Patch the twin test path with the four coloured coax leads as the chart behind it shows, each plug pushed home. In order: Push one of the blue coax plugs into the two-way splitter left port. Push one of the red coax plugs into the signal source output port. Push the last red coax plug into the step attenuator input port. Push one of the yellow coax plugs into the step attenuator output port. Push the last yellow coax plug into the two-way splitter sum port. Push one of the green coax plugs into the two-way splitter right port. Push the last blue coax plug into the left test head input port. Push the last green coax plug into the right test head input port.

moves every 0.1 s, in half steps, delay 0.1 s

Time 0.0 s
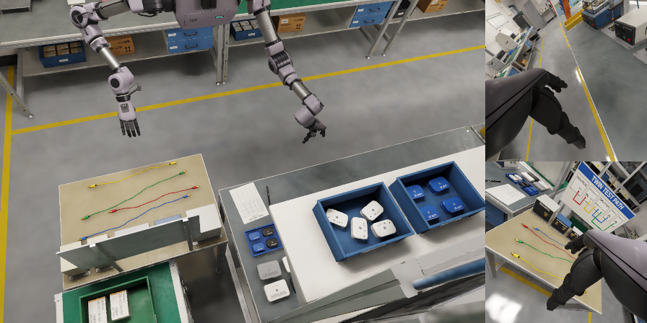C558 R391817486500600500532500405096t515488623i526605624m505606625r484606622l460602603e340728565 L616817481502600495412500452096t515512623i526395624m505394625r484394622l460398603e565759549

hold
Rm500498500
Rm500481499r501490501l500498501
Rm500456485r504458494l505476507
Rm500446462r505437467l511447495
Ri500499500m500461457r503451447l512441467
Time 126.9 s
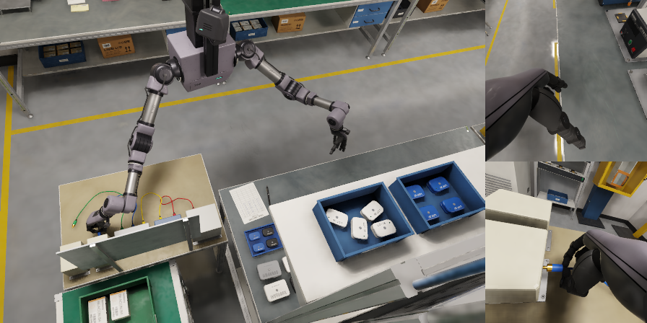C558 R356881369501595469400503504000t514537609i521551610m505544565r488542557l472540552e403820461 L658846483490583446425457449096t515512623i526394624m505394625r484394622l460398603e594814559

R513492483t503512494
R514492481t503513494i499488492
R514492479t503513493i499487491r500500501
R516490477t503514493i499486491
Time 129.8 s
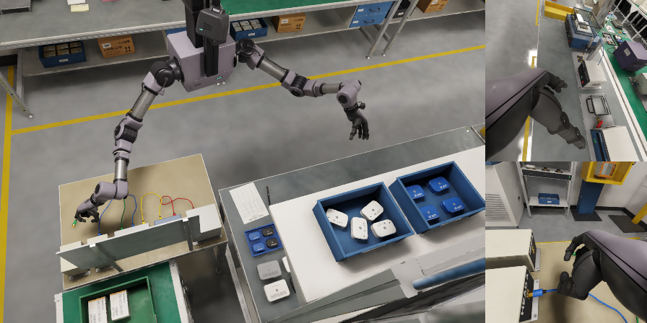C558 R345863378500588452403511520011t516528609i523565609m505544574r489540566l473538560e372820480 L663789467503564423416460464096t515512623i526394624m505394625r484394622l460398603e600795549

R424472550497528492500 L500460496494500495500
R426478548509530493500 L500480498
R431482544517528493500
R449488534517522493500
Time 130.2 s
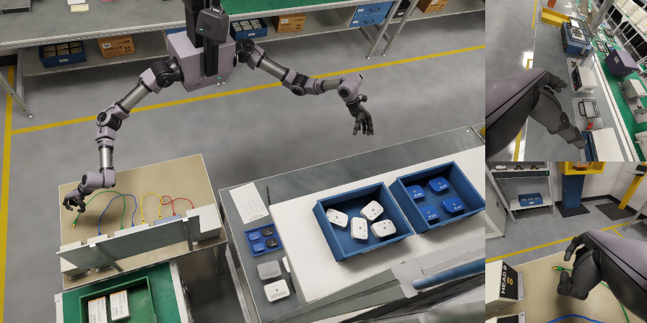C558 R329858388495588452409516539011t516528609i523565609m505544574r489540566l473538560e361808483 L664782467505560420414462466096t515512623i526394624m505394625r484394622l460398603e600793549

R466492523512516497500
R481496514
R494500504502502500500
hold
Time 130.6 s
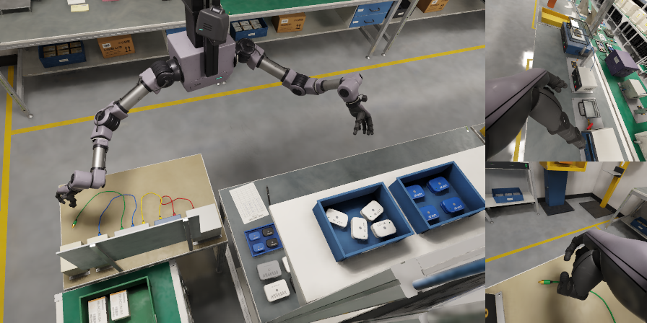C558 R323856393493591459414515549011t516528609i523565609m505544574r489540566l473538560e361806482 L664782467505560420414462466096t515512623i526394624m505394625r484394622l460398603e600793549

hold
hold
R500508500e502510500 L500508500e500510502
R500522500e500524500 L500522500e500524502
R500540502e500538500 L500538500e500538502
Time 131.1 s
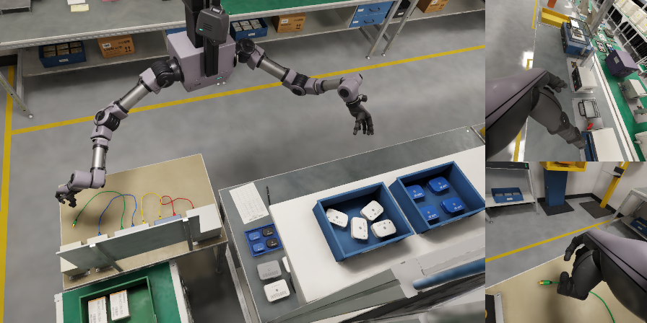C558 R323857393493591459414515549011t516528609i523565609m505544574r489540566l473538560e361809482 L664783467505560420414462466096t515512623i526394624m505394625r484394622l460398603e600795549

R500550502e506548500 L500550500e500548504
R500550500e508548497 L500550500e500548504
R500544498500500500500e504544498 L500544500e500544502
R500538498e500540500 L500538500e500540500
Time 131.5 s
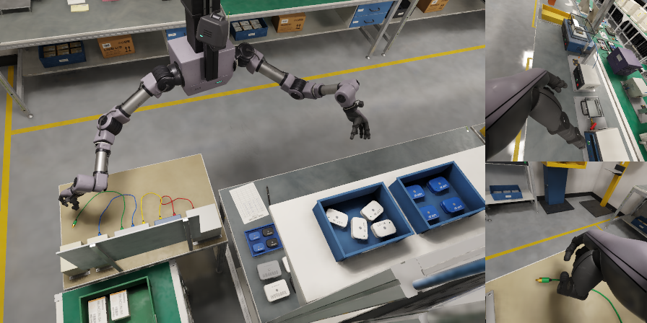C558 R323868393493591460414515549011t516528609i523565609m505544574r489540566l473538560e362819482 L664793467505560420414462465096t515512623i526394624m505394625r484394622l460398603e600804549

R500540500e500542500 L500540500e500542500
R500542500e500542500 L500542500e500542500
R500540500e498540500 L500540500e500542500
R500540500e498540500 L500540500e500542500
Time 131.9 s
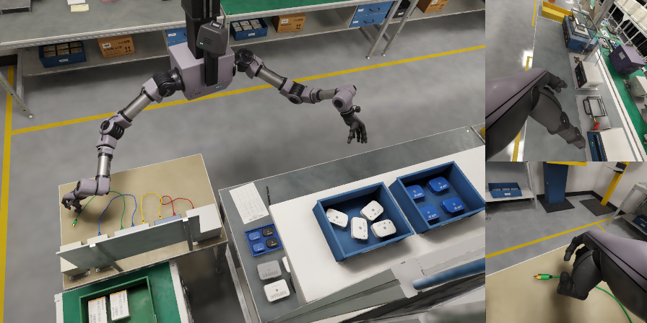C558 R323876393493591460414515549011t516528609i523565609m505544574r489540566l473538560e362827482 L664802467505560420414462465096t515512623i526394624m505394625r484394622l460398603e600813549

R500534500e496536500 L500536500e500538498
R500524500e494528500 L500526500e500530498
hold
L500500498
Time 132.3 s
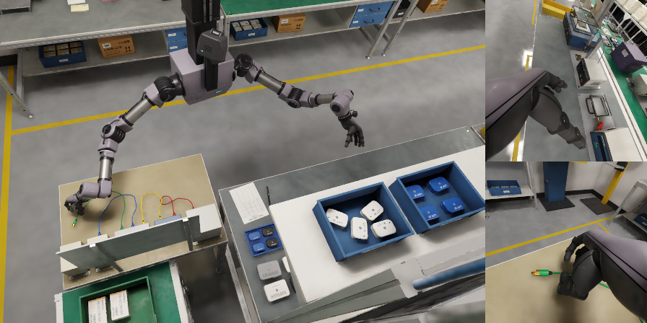C558 R323882393493591460414515549011t516528609i523565609m505544574r489540566l473538560e361833482 L664808467505560420414462466096t515512623i526394624m505394625r484394622l460398603e600819549

hold
L500502500
hold
R500506498
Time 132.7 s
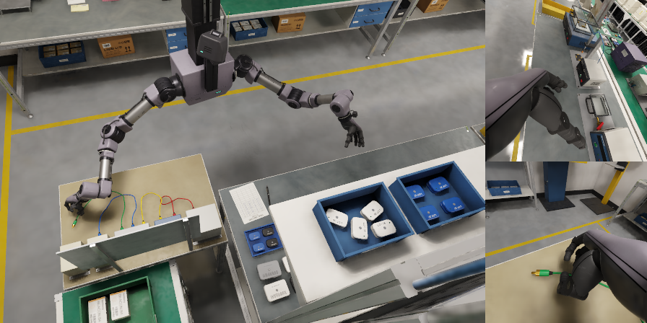C558 R323882393493591460414515549011t516528609i523565609m505544574r489540566l473538560e361833482 L664808467505560420414462466096t515512623i526394624m505394625r484394622l460398603e600819549

R499514492
R499524486
R499530482
R497532482
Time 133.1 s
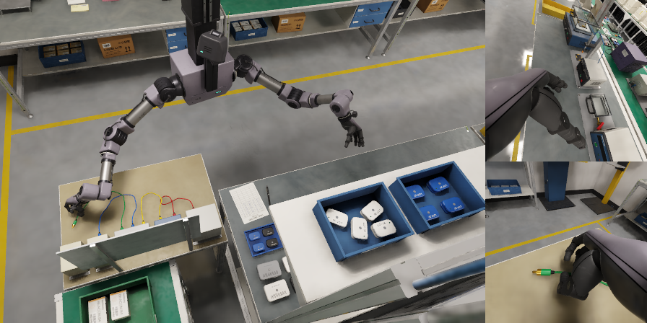C558 R322886391493591460414515549011t516528609i523565609m505544574r489540566l473538560e368838478 L664808467505560420414462465096t515512623i526394624m505394625r484394622l460398603e600819549

R497528484500498500500
R497524486
R499518488
R501514490
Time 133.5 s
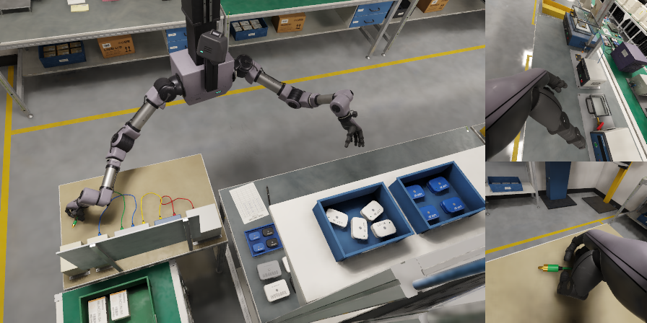C558 R322891388494591460414515548011t516528609i523565609m505544574r489540566l473538560e375841472 L664808467505560421414462465096t515512623i526394624m505394625r484394622l460398603e600819549

hold
hold
Ri500500501
hold
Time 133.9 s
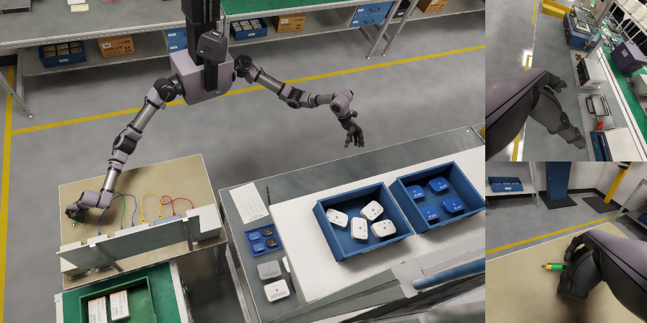C558 R322892387493591460414515548011t516528609i522564609m505544574r489540566l473538560e377841471 L664808467505560420414462466096t515512623i526394624m505394625r484394622l460398603e600819549

Rt500504500i500499501
Rt500505500i500496501
R502504500
Rt500503500i500496501
Ri500495500
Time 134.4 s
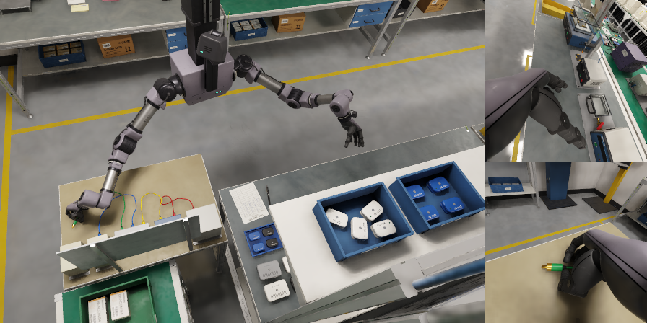C558 R321892387493591460414515548004t516533609i522559609m505544574r489540566l473538560e377841471 L664808467505560420414462466096t515512623i526394624m505394625r484394622l460398603e600819549

Rt500502499i500495500
Rt500503499i500495500
Rt500503500i500496501
Rt500503500i500496500
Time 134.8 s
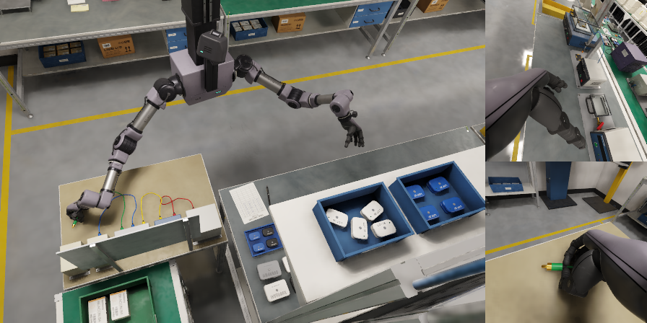C558 R322892387493591460414515548000t516536608i521553609m505544574r489540566l473538560e377841471 L664808467505560420414462465096t515512623i526394624m505394625r484394622l460398603e600819549

Rt501504498i500496498m500500499l500500499
Rt501511495i499490494m500500497r500500497l500500497
Rt502517491i499485490
Rm500500497r500500497l500500498
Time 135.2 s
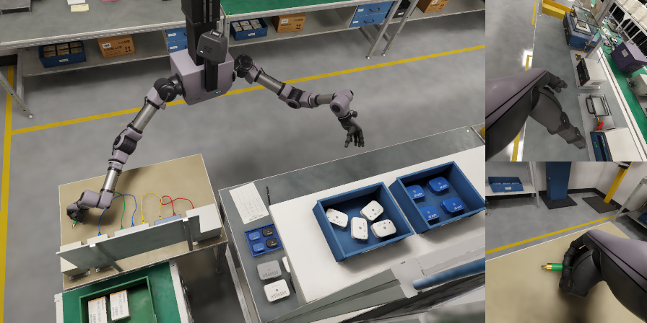C558 R322892387494591460414515548000t516537608i521552609m505544572r489540563l473538557e377841471 L664808467505560420414462465096t515512623i526394624m505394625r484394622l460398603e600819549

Rm500500497r500500497l500500498
Rm500500497l500500498
Rm500500497r500500497l500500498
Rm500500497r500501497l500501498
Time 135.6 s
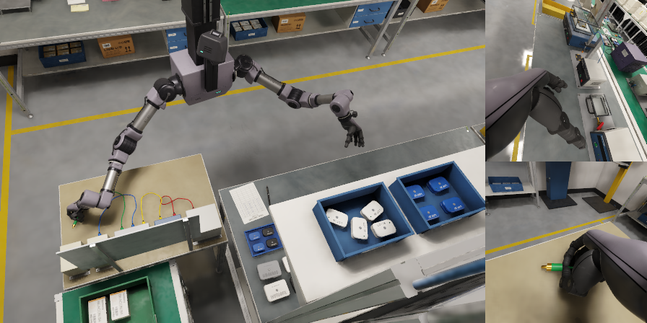C558 R322892387494591460414515548000t516537608i521551609m505544568r489540560l473538555e377841471 L664808467505560420414462466096t515512623i526394624m505394625r484394622l460398603e600819549

hold
Rm500500497r500501498l500501498
hold
R500498500
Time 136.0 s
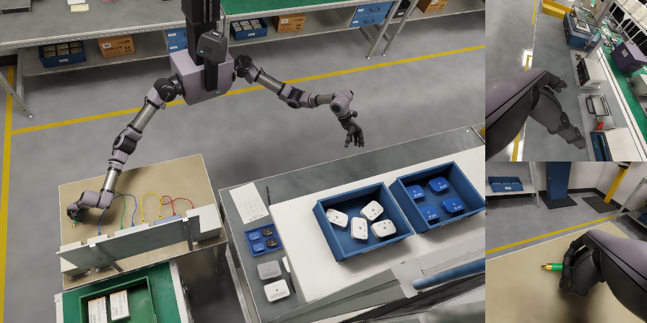C558 R322892387494591460414515548000t516537608i521551609m505544564r488541557l473539552e377841471 L664808467505560420414462466096t515512623i526394624m505394625r484394622l460398603e600819549

R500484500m500501498r500501499l500501499
R500470500500498502500
R496456498502496504500t501511495i499491494r500501499l500501499
R490448497502494506500t501507497i499493496r500501499
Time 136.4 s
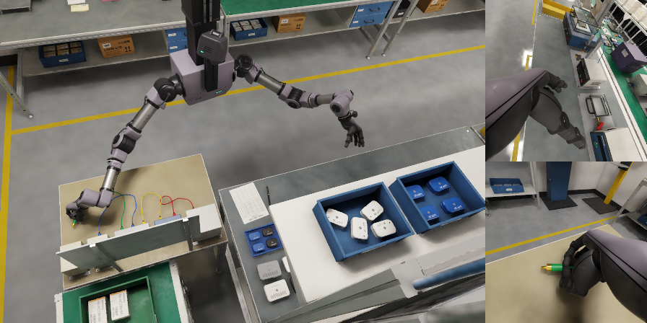C558 R322887387493592460413514547000t516537608i521552609m505545563r488542556l472540551e374839472 L664808467505560420414462466096t515512623i526394624m505394625r484394622l460398603e600819549

R481436491503488508500
R473430490503482512500
R469428488503478516500t501508496
R469426486503476518500
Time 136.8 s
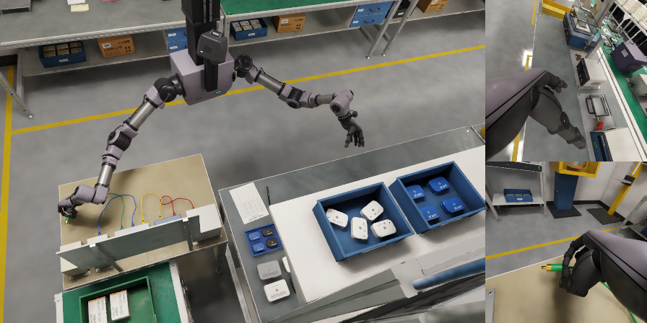C558 R316873385490592461407505537000t515537608i521552609m505545562r488543556l472540551e369834474 L664808467505560420414462466096t515512623i526394624m505394625r484394622l460398603e600819549

R467426487503476518500
R471434488501478516500
R477448492501482512500
R485466493501488508500
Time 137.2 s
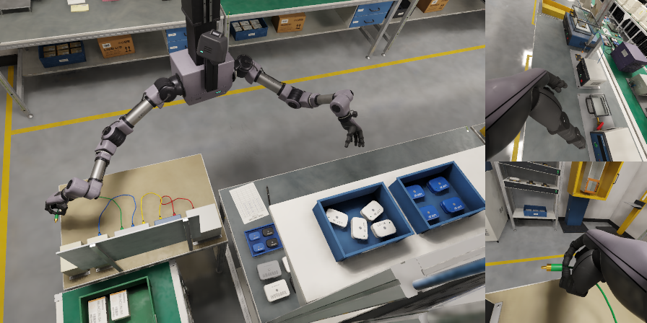C558 R310859383486591461403494522000t515537608i521552609m505545562r488543556l472540551e363827476 L664808467505560420414462466096t515512623i526394624m505394625r484394622l460398603e600819549

R492484497
hold
R500500500
hold
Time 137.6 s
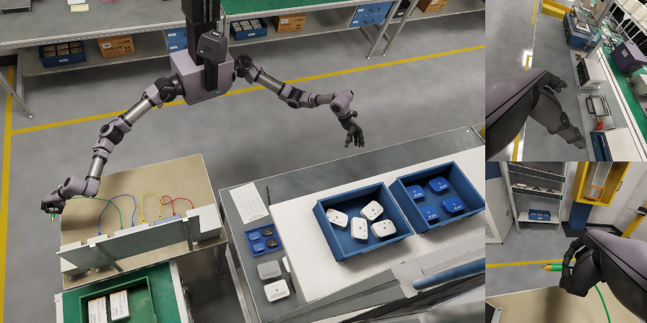C558 R309857382485591461402492519000t515537608i521552609m505545562r488543556l472540551e362826476 L664808467505560420414462465096t515512623i526394624m505394625r484394622l460398603e600819549

hold
B500500503
B500500514
B500500527
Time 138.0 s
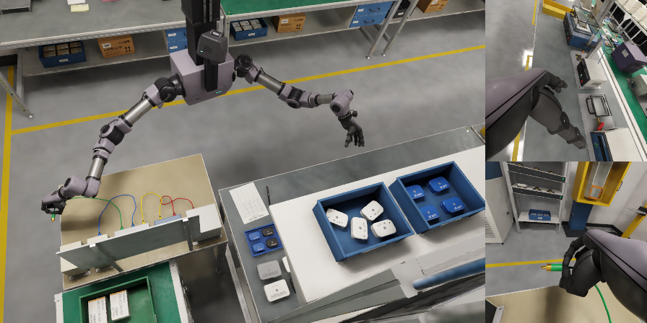C558 R312857380486591460402492518000t515537608i521552609m505545562r488543556l472540551e364826474 L665808469506560421415462464096t515512623i526394624m505394625r484394622l460398603e600819550

B500500533
B500500524
hold
hold
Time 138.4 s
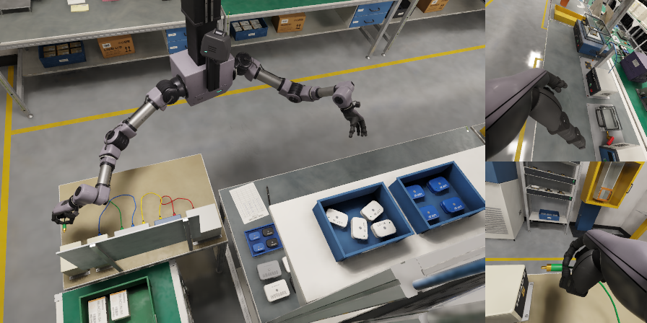C558 R325857370488591460401492511000t515537608i521552609m505545562r488543556l472540551e370826467 L671808483512560421417462459096t515512623i526394624m505394625r484394622l460398603e601819560

hold
hold
hold
hold
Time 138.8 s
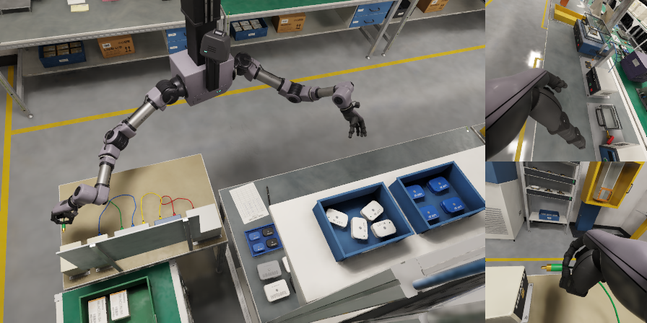C558 R324857370488591460401492512000t515537608i521552609m505545562r488543556l472540551e370826468 L671808482511560421417462459096t515512623i526394624m505394625r484394622l460398603e601819559

hold
hold
R500508500e500508500 L500508500e500508500
R500524500e500524500 L500524500e500524500
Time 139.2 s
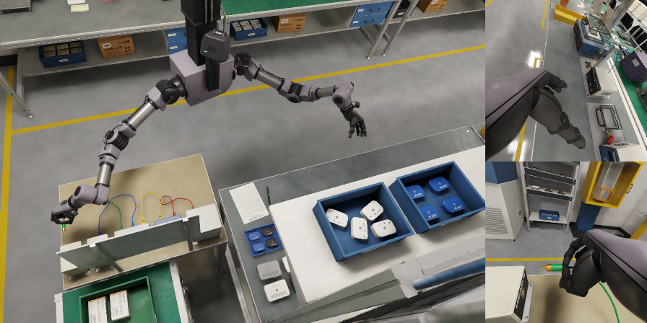C558 R324858370488591460401492512000t515537608i521552609m505545562r488543556l472540551e370827468 L671808482511560421417462459096t515512623i526394624m505394625r484394622l460398603e601820559

R500540500e500540500 L500540500e500540500
R500552500e502548500 L500550500e500548502
R500552500e502548500 L500552500e500548504
R500548500e502544500 L500548500e500546502
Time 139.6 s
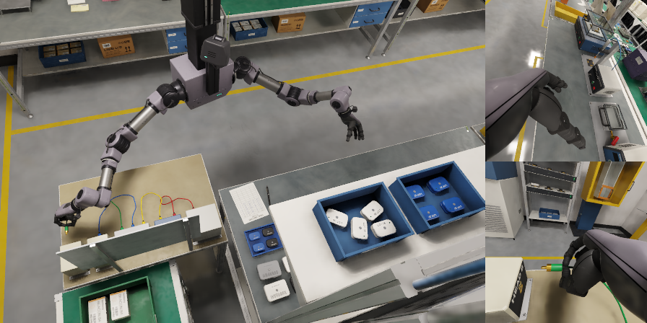C558 R324868370488591460401492512000t515537608i521552609m505545562r488543556l472540551e370836468 L671818482511560421417462459096t515512623i526394624m505394625r484394622l460398603e600829559

R500544500e500544500 L500544500e500544502
R500542500e500542500 L500542500e500542500
R500540500e500540500 L500540500e500540500
R500534500e498538500 L500536500e500538498
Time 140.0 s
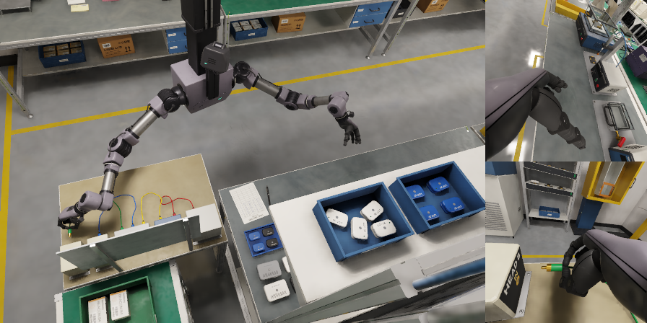C558 R324877370488591460401492512000t515537608i521552609m505545562r488543556l472540551e370845468 L671828482511560421417462459096t515512623i526394624m505394625r484394622l460398603e600838560

R500522500e496530500 L500522500e502528496
hold
hold
hold
